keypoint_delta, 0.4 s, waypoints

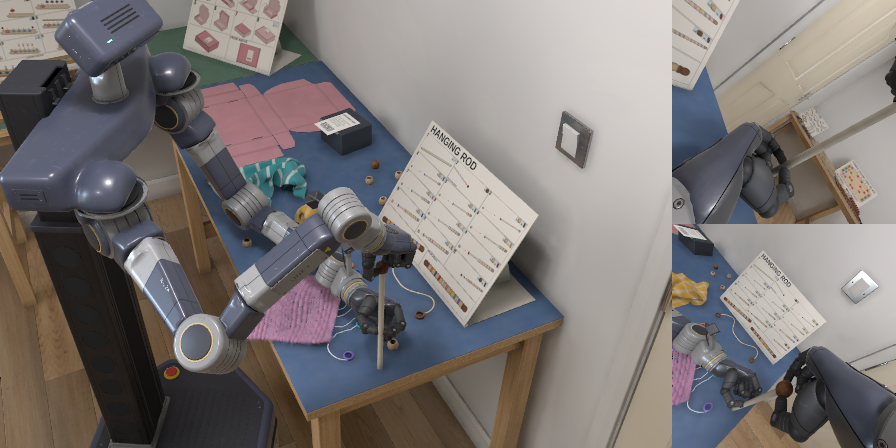R 67 896 961, -1 100 0, 72 0 70, 9, tips 18 29 107, 18 63 108, 6 44 65, -10 42 58, -22 41 52. L 66 1065 955, -9 -5 -100, -99 -7 9, 0, tips 16 -35 106, 19 -54 108, 6 -45 63, -10 -43 56, -22 -42 51. Base. Camera 1953, -1 63 78, 100 2 0

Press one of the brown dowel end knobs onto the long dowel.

R500501500497500497503500503t500498500i500501500m500500501r500500500l500500500 L500502500500500500500500500t501488495i504515488m500500501r500500500l500500500 B500500500
